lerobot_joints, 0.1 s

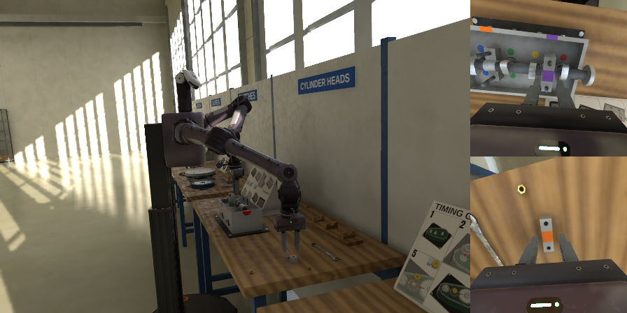R joints 84 58 -119 55 -60 15 -6, 496 -540 53, -1 0 -100, -99 -15 1, 38. L joints 114 -3 -117 118 -55 8 45, 293 -41 164, 0 0 -100, -29 96 0, 29. Torso joints 816. Base. Camera 330 -1767 579, -2 99 -13, 100 1 -6
{"right_j1.pos": 84.4, "right_j2.pos": 57.6, "right_j3.pos": -119.0, "right_j4.pos": 55.3, "right_j5.pos": -59.8, "right_j6.pos": 15.4, "right_j7.pos": -5.9, "right_grip.pos": 34, "left_j1.pos": 113.5, "left_j2.pos": -2.6, "left_j3.pos": -117.1, "left_j4.pos": 118.1, "left_j5.pos": -54.9, "left_j6.pos": 8.2, "left_j7.pos": 44.8, "left_grip.pos": 26, "t1.pos": 816.4, "forward.pos": 0.0, "left.pos": 0.0, "turn_left.pos": 0.0}

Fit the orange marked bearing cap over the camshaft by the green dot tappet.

{"right_j1.pos": 82.0, "right_j2.pos": 55.9, "right_j3.pos": -119.0, "right_j4.pos": 52.6, "right_j5.pos": -57.8, "right_j6.pos": 16.7, "right_j7.pos": -6.1, "right_grip.pos": 34, "left_j1.pos": 116.1, "left_j2.pos": 2.1, "left_j3.pos": -118.2, "left_j4.pos": 118.3, "left_j5.pos": -54.7, "left_j6.pos": 10.9, "left_j7.pos": 45.3, "left_grip.pos": 23, "t1.pos": 815.0, "forward.pos": 0.0, "left.pos": 0.0, "turn_left.pos": 0.0}
